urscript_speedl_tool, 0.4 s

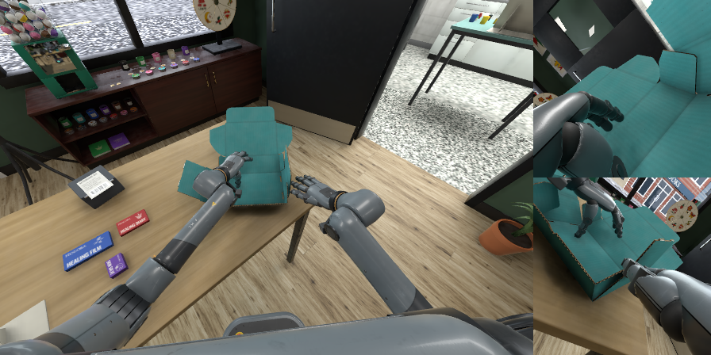R 144 568 343, -7 99 13, -44 -15 89, 28, tips 57 103 74, 33 141 98, 6 153 101, -22 144 97. L -95 600 527, 17 89 42, -33 45 -83, 96, tips 16 12 121, 29 -106 123, 6 -107 124, -18 -107 121. Base. Head -6 50. Camera 641, 0 77 64, 100 0 0

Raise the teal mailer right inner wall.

speedl(in_tool([-0.001, 0.007, -0.028, -0.02, -0.01, 0.01]), a=5) # right
rq_move(176) # right
set_thumb([0.000, 0.000, 0.000]) # right
set_index([-0.002, 0.002, -0.006]) # right
set_middle([0.000, 0.000, 0.000]) # right
set_ring([0.000, 0.000, 0.000]) # right
speedl(in_tool([0.001, 0.000, 0.001, 0.00, 0.00, 0.00]), a=5) # left
rq_move(0) # left
set_thumb([0.001, 0.008, -0.005]) # left
set_index([0.000, 0.000, 0.000]) # left
set_middle([0.000, 0.000, 0.000]) # left
set_ring([0.000, 0.000, 0.000]) # left
set_base([0.000, 0.000, 0.000])
set_head([0.00, 0.00])
